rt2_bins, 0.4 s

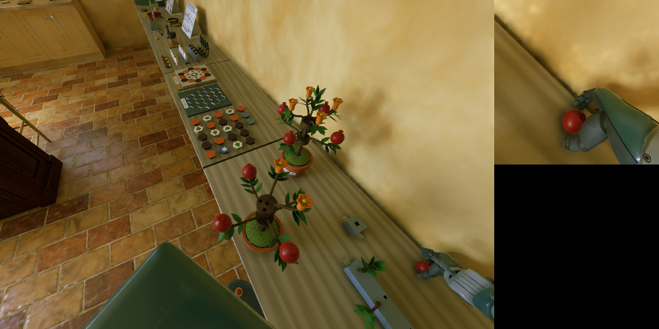R 560 -446 848, 0 0 -100, 94 -33 0, 66, tips 14 6 125, 24 87 126, 6 87 125, -10 40 66, -22 39 59. Base. Camera 116 36 1597, 50 34 -79, 56 -83 0

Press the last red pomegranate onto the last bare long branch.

0 128 128 128 128 128 128 98 129 130 128 128 126 128 128 124 128 128 128 128 128 128 128 128 128 128
